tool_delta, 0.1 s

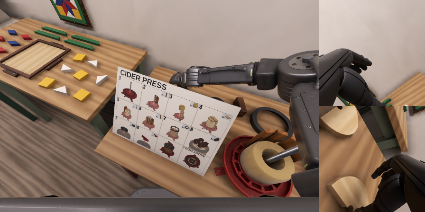R 97 533 501, 25 91 33, -79 0 61, 40, tips 12 3 104, 12 75 105, 5 37 62, -8 34 55, -17 33 50. L -404 167 324, 27 79 55, -34 62 -71, 81, tips 13 10 103, 18 -89 104, 3 -90 105, -11 -90 102, -24 -88 86. Base. Head 0 54. Camera 586, 0 82 58, 100 0 0

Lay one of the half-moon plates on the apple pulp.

R503500505500500501500t500500500i500500500m500500501l500500500 L501500499500500500500 B500500500
